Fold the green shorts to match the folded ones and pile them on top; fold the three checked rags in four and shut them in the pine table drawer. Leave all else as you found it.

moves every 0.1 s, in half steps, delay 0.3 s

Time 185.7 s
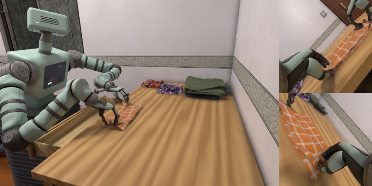C518 R464590426510599500599490503030t512518605i518561605m503561605e382587393 L475588484545585474427552543022t513478604i518443605m503443605e451561580

hold
R497496501t500499500 Lt500506500i500499500m500499500
R497492501 L494496504t500506501
R497486501t500499500i500501500m500501500 L487492507502500501500t500507501i500498500m500499500
R496478500t500499500 L483486512503500504500t500507501
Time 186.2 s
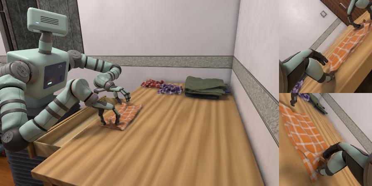C518 R464590426510599500599490503040t512513604i518565605m503565605e382587393 L475588484545585474427552543037t513484604i518435605m503435605e451561580

R494472499t500498500i500502500m500502500 L480482517502500505500t500506500i500498500m500498500
R495468502 L480476517502500505500t501500500
R494464504t500498500i500502500m500502500 L486472520504502506500t500499500i500498500m500498500
R493462505499490502500t500497500i500503500m500503500 L492470521508506511500t500498500e507454521
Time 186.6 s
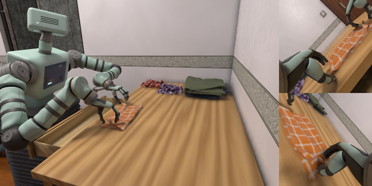C518 R464587426510599500599490503041t512513604i518566605m503566605e383585392 L473587485544586475426551544044t513490605i518434605m503434605e451561581

R492460507499480502500 L495464522512512513500t500499500i500498500m500498500
R490454511500476504500t500496500i500504500m500504500 L497458528512516515500
R487450516500476504500t500498500i500502500m500502500e524468488 L501454534512516517500t500501500i500498500m500498500
R486446520498474504500t500496500i500504500m500504500e528466489 L505448538512516517500
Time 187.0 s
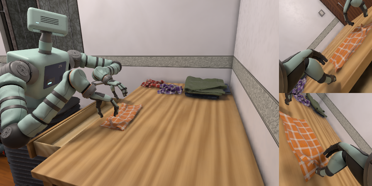C518 R463579426510600500599490509046t512510604i518569605m503569605e385581390 L470581490537590477424543549046t513491605i518432605m503432605e451555584

R484446523500474504500t501498500i500502500m500502500e528460489 L508446542512516515500t500502500i500498500m500498500
R484448523500476504500t501495500i500504500m500504500e525458490 L509446540511516514500
R485452521498480504500t500498500i500502500m500502500e523460494 L509450536509514513500t500502500m500498500
R489462517499486502500t500496500i500503500m500503500 L508460529506510510500i500499500
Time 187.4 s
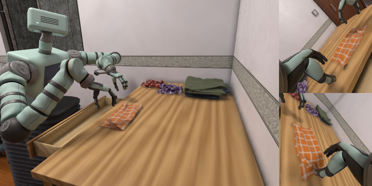C518 R460569430507600501596493528053t512507604i518572605m503572605e390573386 L470571498523596483427529562049t513491605i518430605m503430605e450539594

R492472512501490503500t500498500 L505470521504506506500
R495484506 L502486510503502504500
L501494503
hold
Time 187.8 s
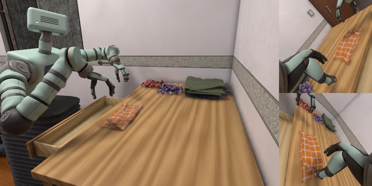C518 R457560434504600501591496541059t513503604i518575605m503575605e394564384 L472562505513598487431519570052t513493605i518429605m503428605e445527602

hold
hold
Re488474483
Re476442463
R497496501e472428461
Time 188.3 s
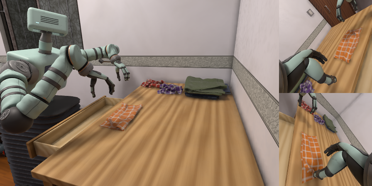C518 R457559434503600501591496542061t513503604i518576605m503576605e395562383 L472561506512598487431517570052t513493605i518428605m503428605e445526603

Re471424468
Re472422475
Re474426480
Re485452490
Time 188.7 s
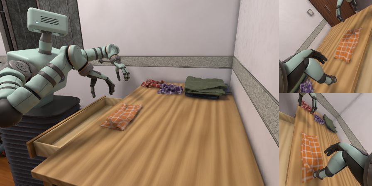C518 R457559435503600501591497542061t513503604i518576605m503576605e391551377 L472561506512598488431517570052t513493605i518428605m503428605e445526602

hold
hold
R499498502500498500500
R509500509500492500500t500499500i500501500m500501500
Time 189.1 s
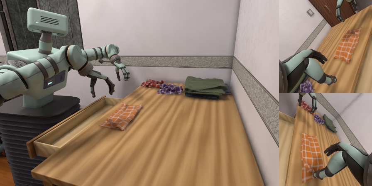C518 R457559435503600501591496542061t513503604i518576605m503576605e385536373 L472561506512598487431517570052t513493605i518428605m503428605e445526602

R519504516500486500500t500497500i500502500m500503500
R530510524500480500500
R536516531500474500500i500502500
R537520532498470499500t500498500i500503500m500502500
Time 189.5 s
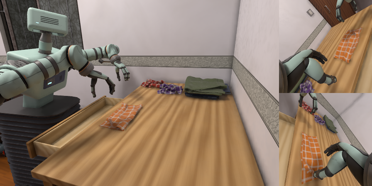C518 R458559435503600501590496543061t513503604i518576605m503576605e386536373 L472561506512598488431517570052t513493605i518428605m503428605e445526602

R534520531498470499500t500497500i500503500m500503500
R530522529500470500500i500503500
R528524525500470500500t500498500i500502500m500503500
R525526522498470499500t500498500i500502500
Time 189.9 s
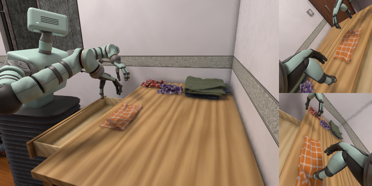C518 R466563441502600502580497560067t513500604i518579605m503579605e396543378 L472561506512598488431517570052t513493605i518428605m503428605e445526602

R521528520498470499500t500497500i500503500m500503500
R516528517500472500500
R512528515500472500500t500498500i500502500m500502500
R509532513500476500500
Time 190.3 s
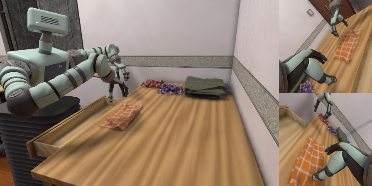C518 R473569447501600501563498577073t513497604i518582605m503582605e404549385 L472561506512598488431517570052t513493605i518428605m503428605e445526602

R506534510500480500500
R504538506498484499500
R502540505498488499500
R500536504501492498500
